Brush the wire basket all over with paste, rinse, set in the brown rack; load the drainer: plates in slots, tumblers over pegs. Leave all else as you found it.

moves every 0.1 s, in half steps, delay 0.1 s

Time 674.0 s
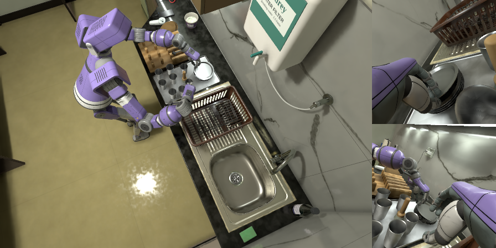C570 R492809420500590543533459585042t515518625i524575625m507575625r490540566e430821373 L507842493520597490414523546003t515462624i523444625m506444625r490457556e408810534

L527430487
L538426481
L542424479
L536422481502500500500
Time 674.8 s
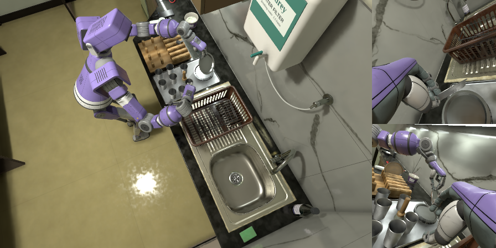C570 R493809419500590543533459585042t515518625i524575625m507575625r490540566e430821373 L513812493520598496417519553000t515460623i523446625m506445625r490457556e418791532

L426466574532520500500
L420470574532518500500
L420474574534514500500
L418480575536510500500
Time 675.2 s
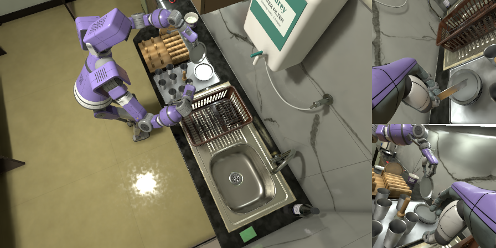C570 R492809420500590543533459585042t515518625i524575625m507575625r490540566e430821373 L497805510522596518425505566000t515460623i523446625m506445625r490457556e409789548

L418486571534508502500t500491497i500506498m500506497
L416488573536508502500
L416492573536506502500
L416496575536504502500
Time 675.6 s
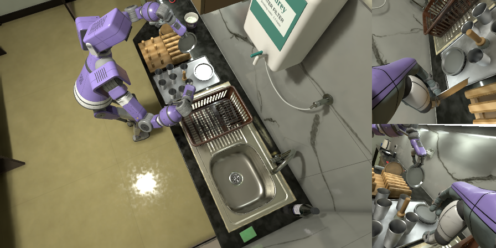C570 R492809420500590543533459585042t515518625i524575625m507575625r490540566e430821373 L480802526524588541428488569000t514460623i524447625m507445625r490457556e397787561

L418502575537502504500e434484550
L419506576537502506500i499504499e429482547
L423512578537504508500t501489497m499507497
L427516581535504510500
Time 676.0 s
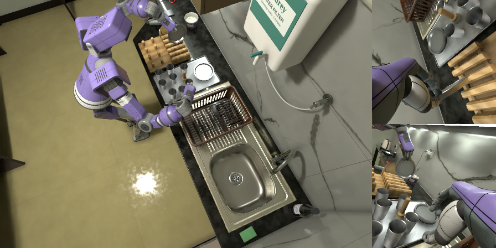C570 R492809420500590543533459585042t515518625i524575625m507575625r490540566e430821373 L463802544524574563431467564000t514460623i524447625m507445625r490457556e382784571

L440516570529504510500
L458512552521502507500t501489496i498506498m499508496
L478508531513502504500
L492504513
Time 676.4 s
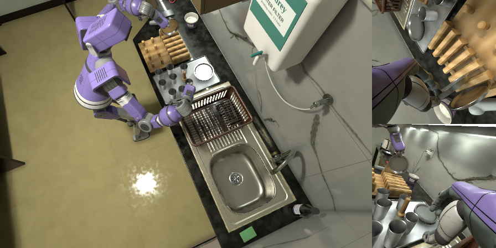C570 R492809420500590543533459585042t515518625i524575625m507575625r490540566e430821373 L453804556522564574434454559000t514460624i524447625m507444625r490457556e371783575

L498502502502500502500
hold
hold
L502508500498502500500t502484494i498508497m499511495
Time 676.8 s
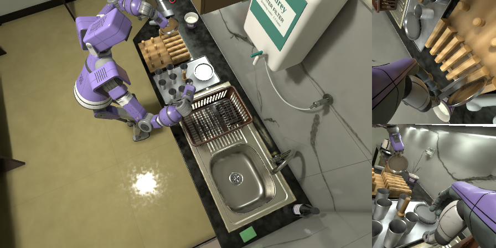C570 R492809420500590543533459585042t515518625i524575625m507575625r490540566e430821373 L453805557521563575435453559000t514460624i523447625m507445625r490457556e371783575

L502518500496502499500t503483493m499511494
L500534500496502499500t503482492i498509496m499512494
L500546500496504499500
L500552502
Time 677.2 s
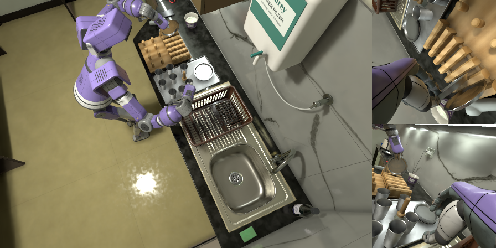C570 R492809420500590543533459585042t515518625i524575625m507575625r490540566e430821373 L453812556523565572436455562000t514459623i523447625m508446625r490457556e369786575

L500550502
L500546500
L500536498
L500524500
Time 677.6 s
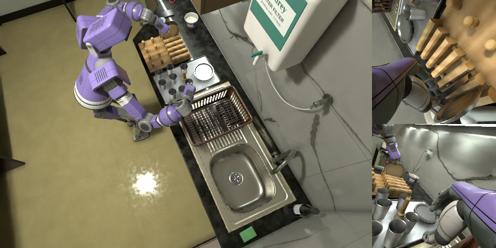C570 R492809420500590543533459585042t515518625i524575625m507575625r490540566e430821373 L453821557524565572436455562000t514459623i523448625m508446625r490457556e367789575

L500512500
L498506500
hold
hold
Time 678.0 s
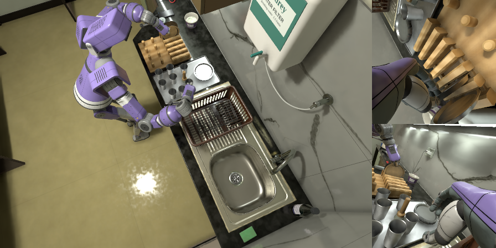C570 R492809419500590543533459585042t515518625i524575625m507575625r490540566e430821373 L453822557524565572436455562000t513460623i523448625m508446625r490457556e366790575

hold
Lt502490497i499503499m499505498
Lt500499500i500499500m500500501
Lt500501500m500499500
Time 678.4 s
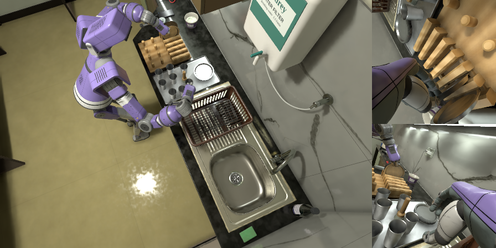C570 R492809420500590543533459585042t515518625i524575625m507575625r490540566e430821373 L453822557524565572436455562000t513461624i523448625m508446625r490457556e366790575

Lt500501500i500498500m500498500
Lt501501499i500498500m500498499
Lt501502499i500497500m500497499
Lt502509500i500490501m500491500r500501504
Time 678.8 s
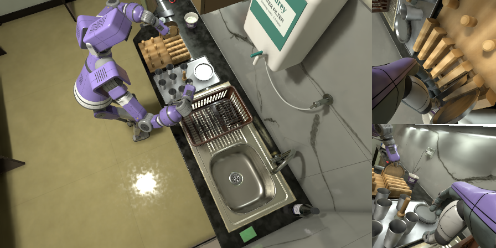C570 R492809420500590543533459585042t515518625i524575625m507575625r490540566e430821373 L453823557524565572436455562004t513463623i523446625m508444625r490457556e366790575

Lt502513501i501487501m499488501r500501505
Lt502509501r500501505
Lm499495500r500501505
Lr500501505
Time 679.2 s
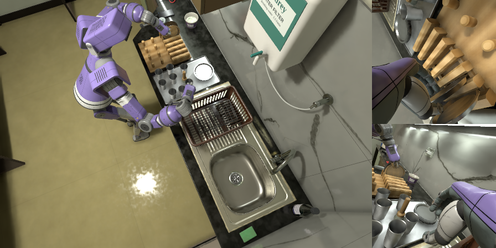C570 R492809420500590543533459585042t515518625i524575625m507575625r490540566e430821373 L453823557524565572436455562026t515474624i524433626m507432626r490459562e366790575

hold
hold
Lr500500501
L498494498
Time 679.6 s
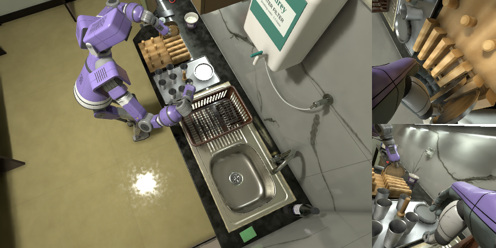C570 R492809420500590543533459585042t515518625i524575625m507575625r490540566e430821373 L453823557524565572436455562027t515474624i524433626m507432625r490459565e366790575

L494482497
L489466493
L486454488498500500500
L501458472490498499500e518482502
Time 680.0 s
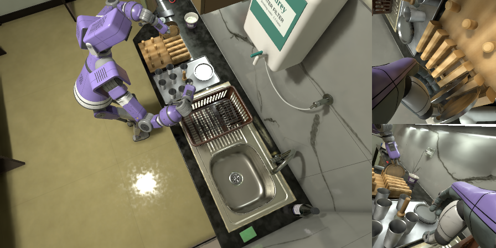C570 R492809420500590543533459585042t515518625i524575625m507575625r490540566e430821373 L451816555524566572436455562027t515474624i524433626m507432625r490459566e366788576

L526474448477496497500
L550496433469494498500
L565508423465492496500
L571520423463490496500
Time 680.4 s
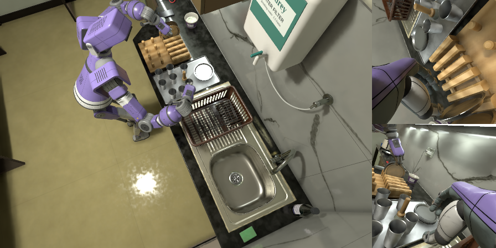C570 R492809420500590543533459585042t515518625i524575625m507575625r490540566e431821372 L460814541523578558432470567027t515474624i524433626m507432625r490459566e378789572

L573528422463488496500
L575532424463488496500
L572536429463488496500
L572540431463486494500
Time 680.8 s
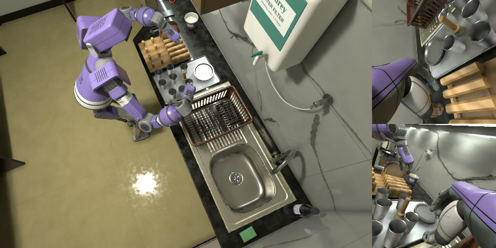C570 R492809420500590543533459585042t515518625i524575625m507575625r490540566e431821372 L476822524519591536426490566027t515474624i524433626m507432625r490459566e391797562

L574542432465486494500
L574544432465486496500
L575546434463486496500
L575546434463486496500e535526441
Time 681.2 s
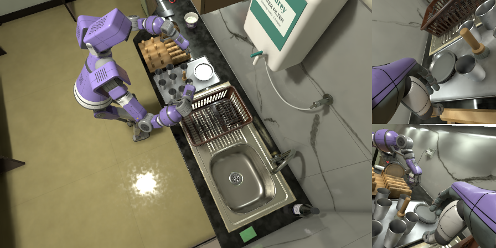C570 R492809420500590543533459585042t515518625i524575625m507575625r490540566e431821372 L492831508518598512419508558027t515474624i524433626m507432625r490459566e401805549

L573546435465486496500
L564538444469488496500
L545530458477490497500
L527518476486494498500
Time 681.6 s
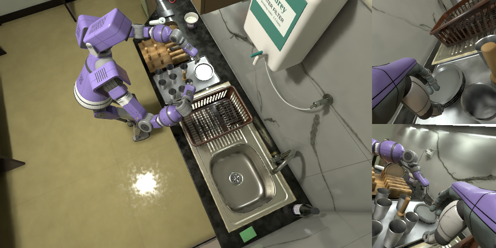C570 R493809420500590543533459585042t515518625i524575625m507575625r490540566e430821372 L505839495519598492414521547027t515474624i524433626m507432625r490459566e407808537

L511508493
hold
hold
L500500500
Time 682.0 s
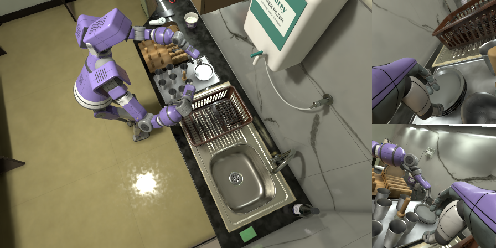C570 R492809420500590543533459585042t515518625i524575625m507575625r490540566e430821373 L506840494519597489414522546027t515474624i524433626m507432625r490459566e408809536

hold
L500504500
L500514500
L500526500
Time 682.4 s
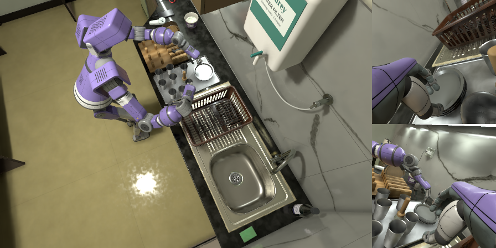C570 R492809420500590543533459585042t515518625i524575625m507575625r490540566e430821373 L506841494520597489414522546027t515474624i524433626m507432625r490459566e408809535

L500536500
L498540500
L498534500
L500526500
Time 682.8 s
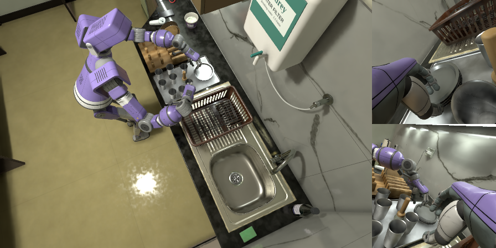C570 R492809420500590543533459585042t515518625i524575625m507575625r490540566e430821373 L506849493520597489414522546027t515474624i524433626m507432625r490459566e406812534

L500516500
L500508500
hold
hold
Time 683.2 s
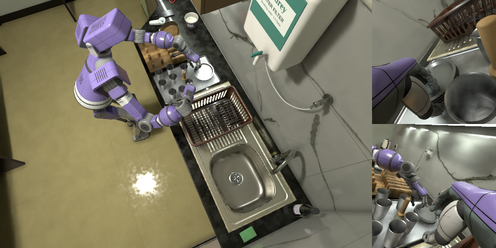C570 R492809420500590543533459585042t515518625i524575625m507575625r490540566e430821373 L506851493520597489414522546027t515474624i524433626m507432625r490459566e406813533

Lt500498500i500504500m499503500
Lt500496500i500506500m500505500
Lt500496500i500506500m500505500
Lt500496500i500507499m500505500
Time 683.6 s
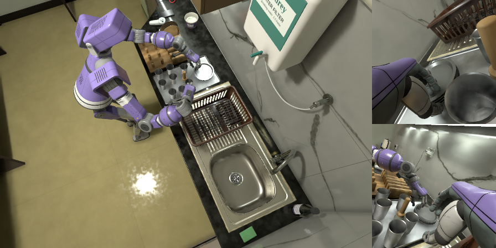C570 R492809420500590543533459585042t515518625i524575625m507575625r490540566e430821373 L506851493520597489414523546020t515471624i524436626m507436625r490459566e406813533

Lt500496500i500508499m500505500
Lm500505500
Lt500496500i499506500m500505500
Lt500496500i499500500m500505500
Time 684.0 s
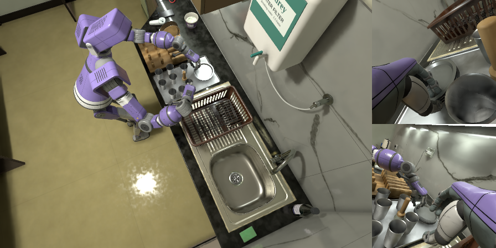C570 R492809420500590543533459585042t515518625i524575625m507575625r490540566e430821373 L506851493520597489414523546011t515467624i525442626m507440625r490459566e406813533

Lt500496500m500505500
Lt500496500m500506500
Lt500498499i500505499m500502499
Lt500493497i499507498m499504497r500500498
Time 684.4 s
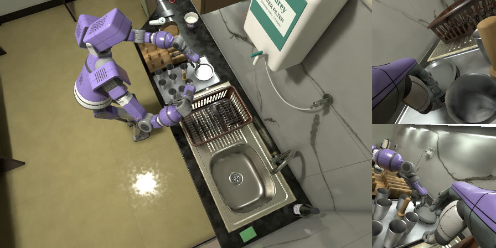C570 R492809420500590543533459585042t515518625i524575625m507575625r490540566e430821373 L506851493520597489414523546008t515465625i524442626m507443626r490459566e406813533

Lt501488495i499509497m499507495r500500497
Lt501487495
Lr500500497
Lt501488496r500500497
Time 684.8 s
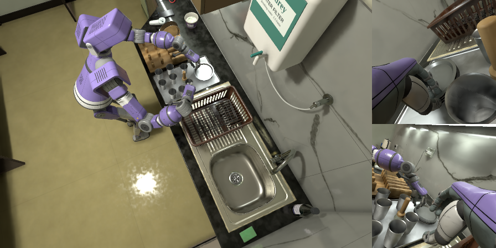C570 R492809420500590543533459585042t515518625i524575625m507575625r490540566e430821373 L506851493520597489414523546005t515464623i524443625m506444625r490459563e406813533

Lm499506498
Lr500499497
hold
hold
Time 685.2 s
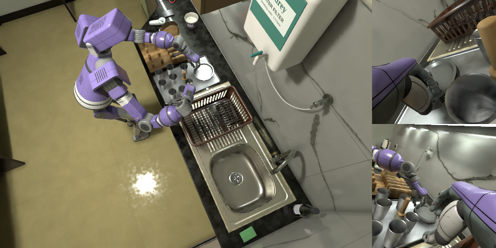C570 R492809420500590543533459585042t515518625i524575625m507575625r490540566e430821373 L506851493520597489414523546005t515464623i524443625m506444625r490459559e406813533

Li498508497m500506497r500499497
L498496502
L500488500
L502474500
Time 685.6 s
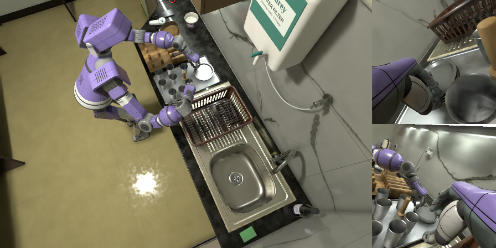C570 R492809420500590543533459585042t515518625i524575625m507575625r490540566e430821373 L506850494520597489414522546005t515464624i524444625m506444624r490458556e406813534

L506460497
L511448495
L517440490
L528430484
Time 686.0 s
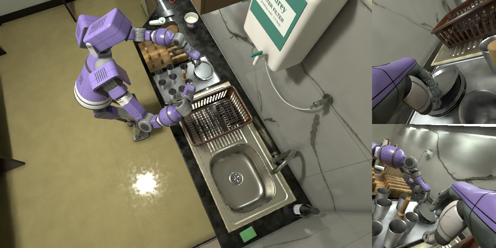C570 R492809420500590543533459585042t515518625i524575625m507575625r490540566e430821373 L508840492520597489414522546002t515462623i524445625m506446624r490458556e409808534

L538426479
L540426479502498500500
L536426481
L516430496506502499500
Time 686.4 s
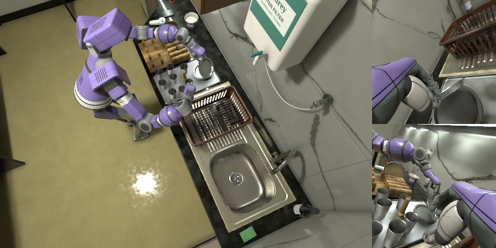C570 R493809420500590543533459585042t515518625i524575625m507575625r490540566e430821373 L516823488520598490414522545000t515460622i523446625m506445624r490458556e418797528

L492436515512506499500
L464446537522508499500e489474546
L440462554530510500500e476482565
L429470563534512500500
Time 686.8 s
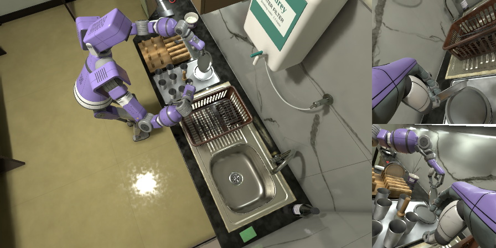C570 R492809420500590543533459585042t515518625i524575625m507575625r490540566e430821373 L510812495520598504417515553000t515460622i523446625m506445624r490458556e416791536

L427474565536512502500
L427478565538510501500t500493498i499506498m500505498r500499500
L427480565538508501500
L427484565536508502500
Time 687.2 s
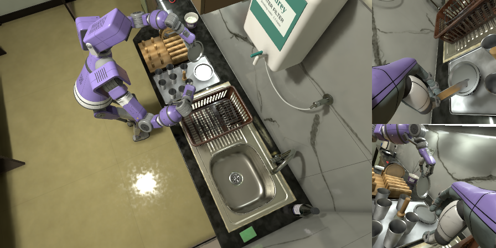C570 R492809420500590543533459585042t515518625i524575625m507575625r490540566e430821373 L494806511522593529421499561000t515460623i524447624m506445625r490457556e408789549

L425488566538508501500t501491497
L426492568539506503500
L424494570539506505500
L422498570537506506500m499506497
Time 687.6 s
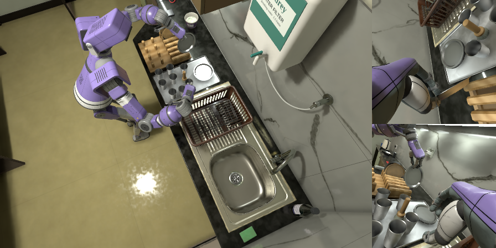C570 R492809420500590543533459585042t515518625i524575625m507575625r490540566e430821373 L479804526523582553424481562000t515460623i524447624m507445625r490457556e398786560

L420502572537508508500e439480548
L424506570536510512500
L426506568532510514500
L442506551524508513500
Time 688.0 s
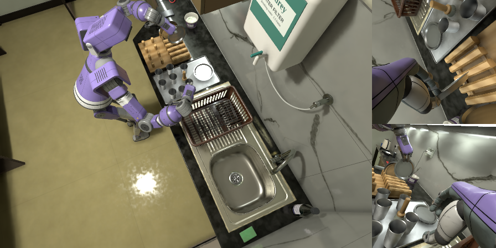C570 R492809420500590543533459585042t515518625i524575625m507575625r490540566e430821373 L462804542523567571430461560000t515460623i523447624m506445625r490457556e385782570

L462506533515506510500
L482504514509504507500
L495500505502500504500
hold
